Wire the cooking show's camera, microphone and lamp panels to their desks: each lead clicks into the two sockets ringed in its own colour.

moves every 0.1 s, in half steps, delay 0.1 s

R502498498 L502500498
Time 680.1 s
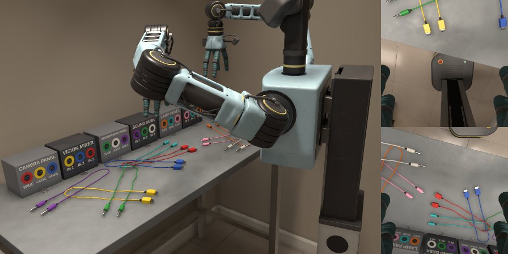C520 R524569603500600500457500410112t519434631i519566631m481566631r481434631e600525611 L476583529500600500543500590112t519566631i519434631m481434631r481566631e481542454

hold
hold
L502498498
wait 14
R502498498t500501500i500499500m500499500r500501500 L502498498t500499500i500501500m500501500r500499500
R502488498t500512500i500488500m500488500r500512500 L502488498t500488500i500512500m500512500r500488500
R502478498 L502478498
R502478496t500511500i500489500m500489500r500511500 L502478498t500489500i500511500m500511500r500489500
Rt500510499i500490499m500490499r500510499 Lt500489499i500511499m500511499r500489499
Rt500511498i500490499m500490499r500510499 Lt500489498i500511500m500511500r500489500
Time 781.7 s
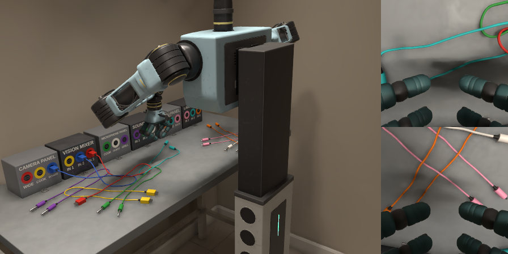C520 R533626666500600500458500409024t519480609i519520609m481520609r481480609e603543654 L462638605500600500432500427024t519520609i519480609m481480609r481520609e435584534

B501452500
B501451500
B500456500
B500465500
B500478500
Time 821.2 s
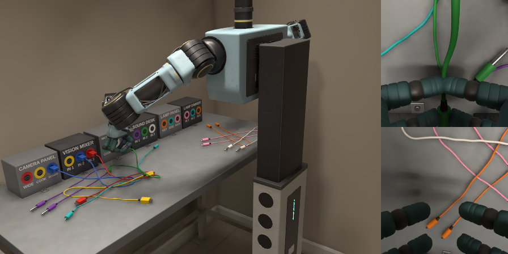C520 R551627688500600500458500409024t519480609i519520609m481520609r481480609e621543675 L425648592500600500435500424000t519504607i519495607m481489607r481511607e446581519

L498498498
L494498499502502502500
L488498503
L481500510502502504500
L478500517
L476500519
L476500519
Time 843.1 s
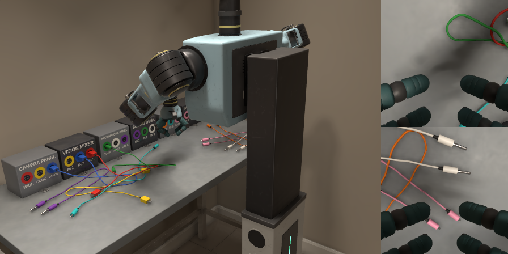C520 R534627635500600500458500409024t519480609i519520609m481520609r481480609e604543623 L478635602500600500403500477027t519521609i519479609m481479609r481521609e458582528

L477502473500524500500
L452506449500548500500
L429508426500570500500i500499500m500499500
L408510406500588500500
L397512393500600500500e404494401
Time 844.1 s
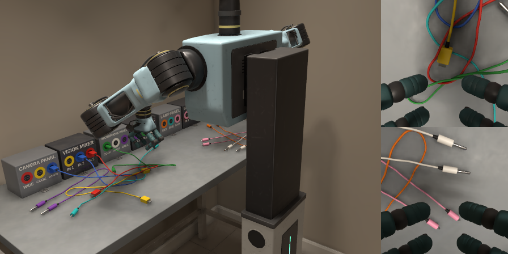C520 R534627635500600500458500409024t519480609i519520609m481520609r481480609e605543623 L453638576500600501420499560029t519522609i519478609m481477609r481523609e434582502

hold
L495500493
hold
hold
hold
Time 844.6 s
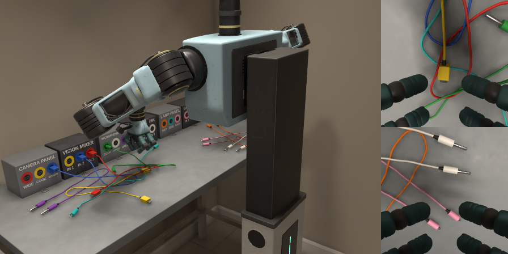C520 R534627635500600500458500409024t519480609i519520609m481520609r481480609e605543623 L449638572500600500430500571029t519522609i519478609m481477609r481523609e431581498

L490498485500498500500
L476498471
L456498451500496500500
L440500437502494500500
L440500437502494500500
L451500445500494500500
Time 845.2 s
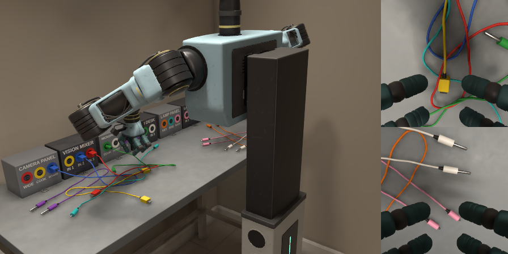C520 R534627635500600500458500409024t519480609i519520609m481520609r481480609e604543623 L443638567500600500428500570029t519522609i519478609m481477609r481523609e429580491

L472500465
hold
hold
hold
hold
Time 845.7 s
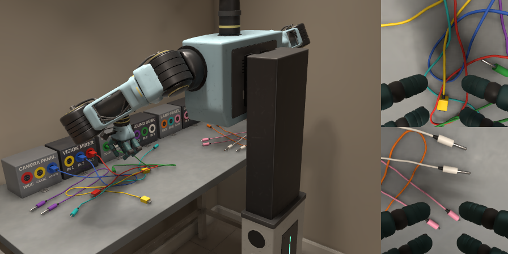C520 R534627635500600500458500409024t519480609i519520609m481520609r481480609e604543623 L437638560500600500426500568029t519522609i519478609m481477609r481523609e427579484

L500498496
L504502502507500493500t500498499i500503498m500503498r500497498
L511508509518500484500t500492495i500512493m500512493r500488493
L522522517531502470500t500497499i500505498m500505498r500495498
L529540525542502461500t500492495i500513493m500513493r500487493
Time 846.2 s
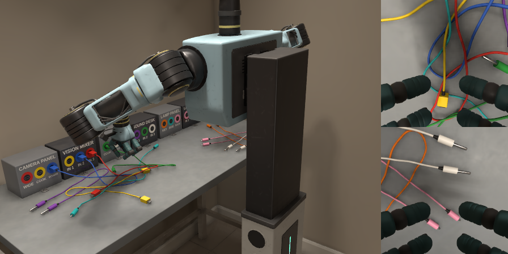C520 R534627635500600500458500409024t519480609i519520609m481520609r481480609e604543623 L438639561505600505426500568020t519518607i519483606m481483606r481517606e427579483

L529560525542502461500t500499500i500501501m500501501r500499501
L520580516531500472500t500494497i500508497m500508497r500492497
L511586507t500502502i500493505m500494505r500506505
L504582502
L502564500t500498503i500501505m500501505r500499505
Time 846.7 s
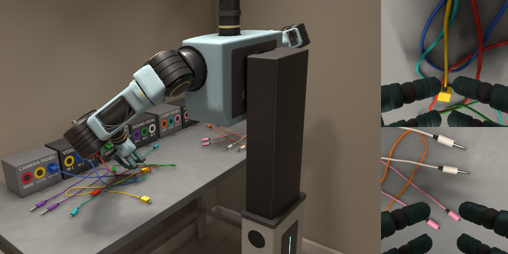C520 R534627635500600500458500409024t519480609i519520609m481520609r481480609e604543623 L443653565525594525427501569011t519515607i519488606m481488606r481512606e431585476

L502544498i500503502m500503502r500497502
L502524498i500504501r500496501
Lt500495500i500505500m500505500r500495500
L500502498502500500500t500495500i500505500m500505500r500495500
Lt500495500i500505500m500505500r500495500
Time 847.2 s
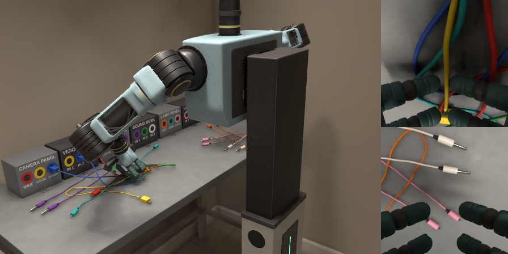C520 R534627635500600500458500409024t519480609i519520609m481520609r481480609e604543623 L443660566525593526427500569006t519511609i519489609m481490609r481510609e433589477

Lt500495500i500505500m500505500r500495500
Lt500495500i500505500m500505500r500495500
Lt500499499i500501499m500505500r500495500
Lm500506499r500494499
Lt500497497i500503497m500502498r500498498
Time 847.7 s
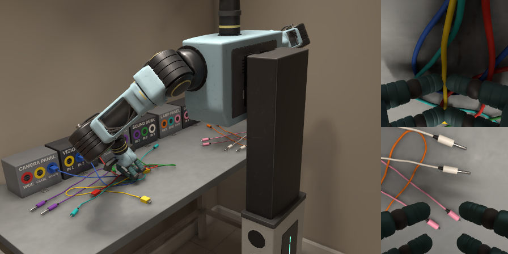C520 R534627635500600500458500409024t519480609i519520609m481520609r481480609e604543623 L443660566525593526427500569001t519509611i519491611m481494611r481506611e433589477

Lt500490493i500513490m500511489r500489489
Lt500485487i500520481m500519479r500481479
Lt500482482i500524472m500523471r500477471
Li500524473m500522474r500478474
hold
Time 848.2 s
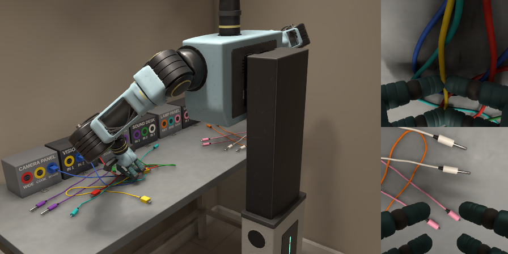C520 R534627635500600500458500409024t519480609i519520609m481520609r481480609e604543623 L443660566525593526427500569000t519505607i519495607m481496609r481505608e433589477

Lt500486487i500521478
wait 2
L502492498
L502480496
L500460498497500504500
L500442498493500507500
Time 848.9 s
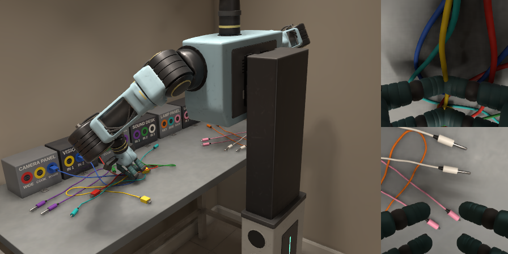C520 R534627635500600500458500409024t519480609i519520609m481520609r481480609e604543623 L443658566525593526427500568000t519505607i519495607m481496608r481505608e433588477

L500428498484500516500
L502424500476500521500
L504432500477500523500
L502448502478500519500
L502470500
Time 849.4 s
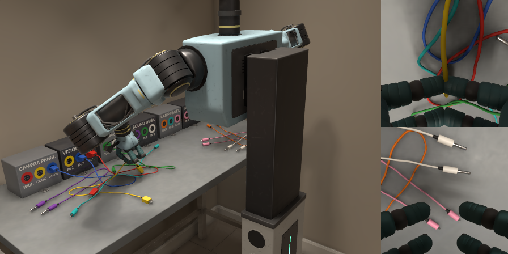C520 R534627635500600500458500409024t519480609i519520609m481520609r481480609e604543623 L443645566514598515427500568000t519505607i519495607m481496608r481505608e430584480

L500486498493500507500
hold
hold
hold
L502498498
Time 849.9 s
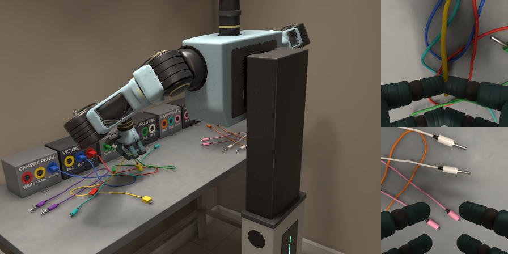C520 R534627635500600500458500409024t519480609i519520609m481520609r481480609e604543623 L443643566510599510427500568000t519505607i519495607m481496608r481505608e429582484

hold
hold
hold
hold
hold
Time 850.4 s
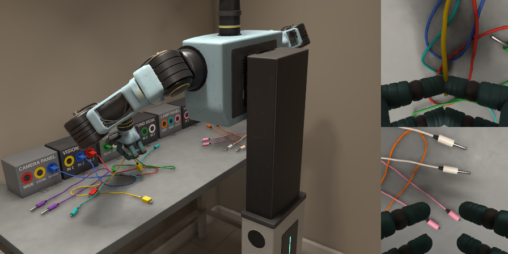C520 R534627635500600500458500409024t519480609i519520609m481520609r481480609e604543623 L443643566510599510427500568000t519505607i519495607m481496608r481505608e429582484

L507498489500502500500
L514498480498506500500
L528498464498512502500
L540498451496518502500
L553498437497524504500
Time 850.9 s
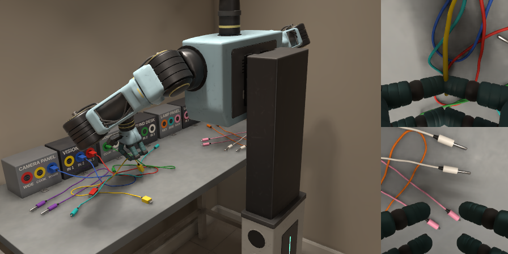C520 R534627635500600500458500409024t519480609i519520609m481520609r481480609e604543623 L445642563509599509430500571000t519505607i519495607m481496608r481505608e429582482

L554502431495528505500
L542516433497530504500
L523532439496532502500
L500552448498532500500
L483566456498532500500
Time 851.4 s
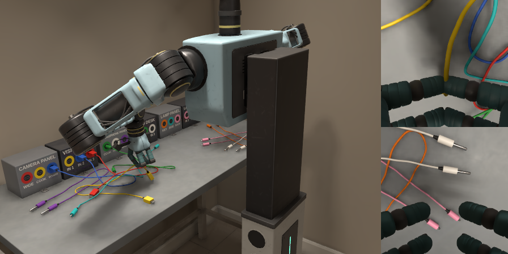C520 R534627635500600500458500409024t519480609i519520609m481520609r481480609e604543623 L454645550507600505445500584000t519505607i519495607m481496608r481505608e429582474

L474572465500528500500
L474570471500524500500
L482554480
L488540487500508502500t500486488i500520479m500521476r500479476
Lt500494495i500513489m500514487r500486487
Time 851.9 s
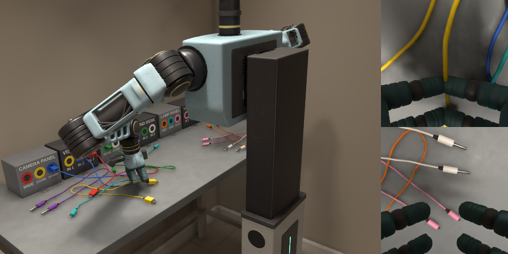C520 R534627635500600500458500409024t519480609i519520609m481520609r481480609e604543623 L449659544509600503460500592000t519505607i519495607m481496608r481505608e430583470

Lt500512506i500492504m500492503r500508503
Lt500525509i500474509m500473508r500527508
L502500498t500526510i500469509m500472508r500528508
Lt500523505i500474506
Lt500510502i500488502m500488502
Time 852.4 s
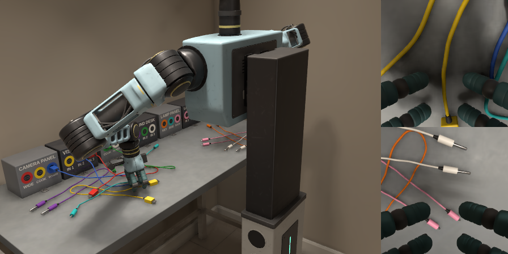C520 R534627635500600500458500409024t519480609i519520609m481520609r481480609e604543623 L449660544508600503461500592039t519528616i519473616m481474616r481526616e430584470

hold
hold
Lt500499500
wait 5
L500496498
L500492498
